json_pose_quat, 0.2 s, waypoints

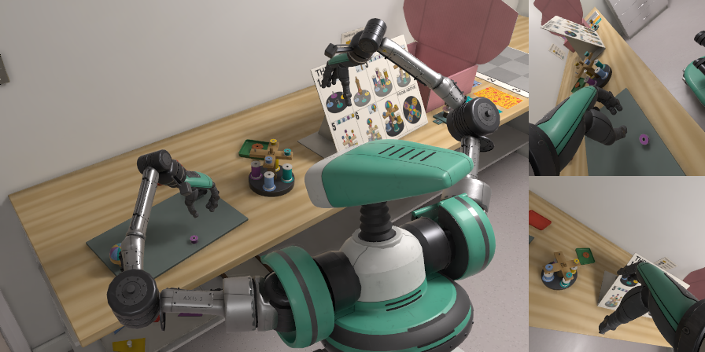R 573 -168 323, 0 0 -100, 100 0 0, 96, tips 15 -12 123, 21 106 124, 4 106 125, -13 107 122, -28 104 102. L 526 254 95, 0 -1 -100, -24 97 -1, 30, tips 15 -25 124, 24 -69 125, 6 -69 125, -10 -40 66, -21 -39 60. Base. Camera -442 521 960, 72 -33 -61, -42 -91 -1
{"right": {"position": [0.573, -0.168, 0.323], "rotation": [0.001, -0.707, -0.707, 0.000], "gripper": 0.096, "thumb": [0.015, -0.012, 0.123], "index": [0.021, 0.106, 0.124], "middle": [0.004, 0.106, 0.125], "ring": [-0.013, 0.107, 0.122], "little": [-0.028, 0.104, 0.102]}, "left": {"position": [0.526, 0.254, 0.095], "rotation": [0.002, -0.119, 0.993, -0.003], "gripper": 0.030, "thumb": [0.015, -0.025, 0.124], "index": [0.024, -0.069, 0.125], "middle": [0.006, -0.069, 0.125], "ring": [-0.010, -0.040, 0.066], "little": [-0.021, -0.039, 0.060]}, "base": [0.000, 0.000, 0.000]}

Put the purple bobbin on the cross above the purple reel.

{"right": {"rotation": [0.000, -0.707, -0.707, 0.000]}, "left": {"position": [0.515, 0.284, 0.065], "rotation": [-0.001, -0.119, 0.993, -0.002], "index": [0.023, -0.069, 0.125], "little": [-0.021, -0.039, 0.059]}}
